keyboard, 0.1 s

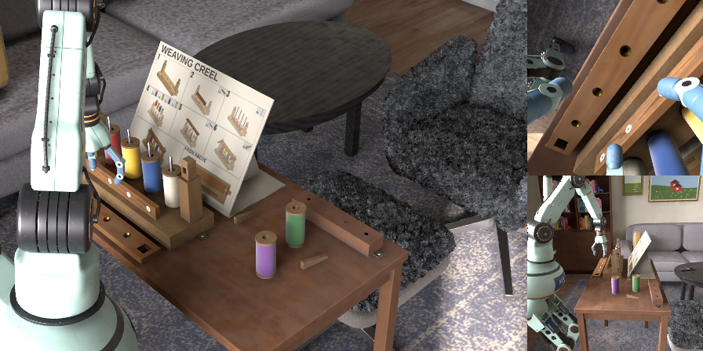R -390 1113 1567, 1 100 -1, 68 0 73, 88, tips 0 -52 146, 45 26 146, -45 26 146. Base. Camera 1229, 0 58 82, 100 0 0

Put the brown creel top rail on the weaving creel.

> d1 f8
